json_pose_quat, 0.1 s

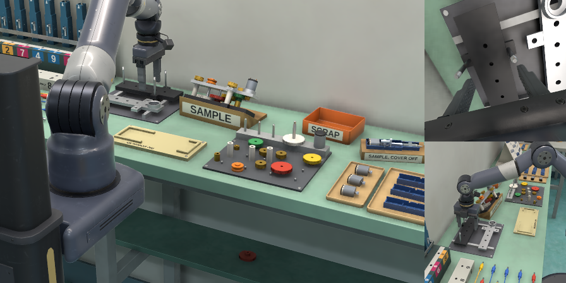R 656 184 46, 1 0 -100, -100 0 -1, 73. Base. Camera -1055 -851 782, 82 39 -42, 44 -90 1
{"arm": {"position": [0.656, 0.184, 0.046], "rotation": [0.003, -0.707, 0.708, -0.003], "gripper": 0.073}, "base": [0.000, 0.000, 0.000]}

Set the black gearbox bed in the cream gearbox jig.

{"arm": {"position": [0.655, 0.183, 0.029]}}
